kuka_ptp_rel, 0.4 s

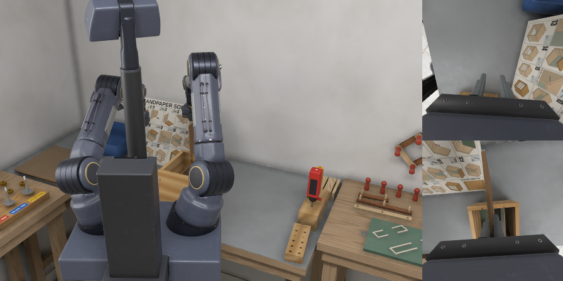R joints -37 39 -33 86 -7 55 38, 541 -142 261, 15 -7 -99, -41 -91 0, 4. L joints -21 63 -27 53 4 69 72, 634 122 176, -1 0 -100, 92 -40 -1, 30. Torso joints 581. Base. Camera -1112 -225 1019, 90 2 -43, 2 -100 0

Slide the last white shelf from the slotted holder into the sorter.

R: PTP_REL {A1 -9.04, A2 0.70, A3 0.36, A4 4.33, A5 -0.35, A6 -0.97, A7 9.36}
R: GRIP(0.0)
L: PTP_REL {A1 -0.08, A2 -0.07, A3 -0.02, A4 0.14, A5 -0.02, A6 -0.06, A7 0.04}
